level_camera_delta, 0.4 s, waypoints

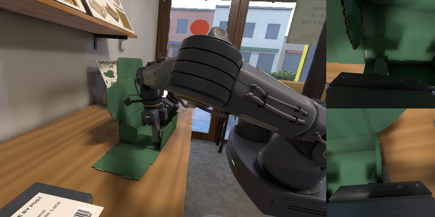R 2 283 763, -43 89 13, 29 0 96, 9. L 2 281 570, 19 98 3, 29 -8 95, 0. Base. Camera 1125, 2 28 96, 100 -9 0

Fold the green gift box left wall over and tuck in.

R499509501501500502491 L452492442519498510553 B500500500
